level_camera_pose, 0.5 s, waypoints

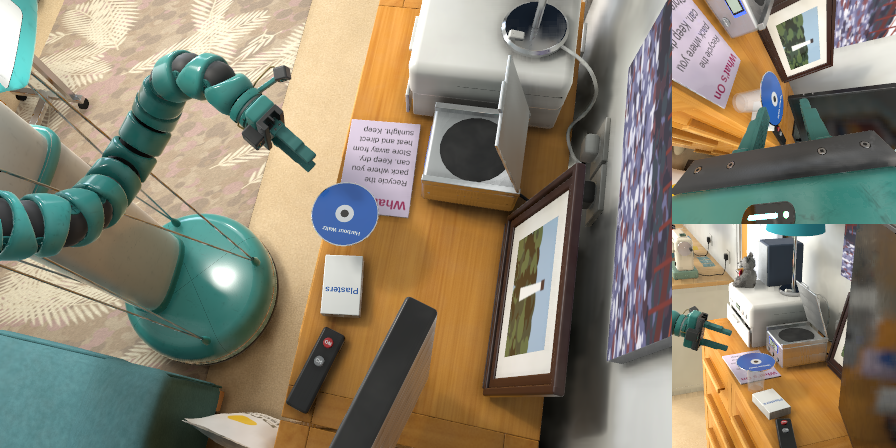R -173 900 449, 72 24 -65, 18 -97 -17, 44. Camera 2122, -13 93 34, 99 13 0
R457725362572524435518403483044

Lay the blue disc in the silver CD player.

R453727362569524431516403483047
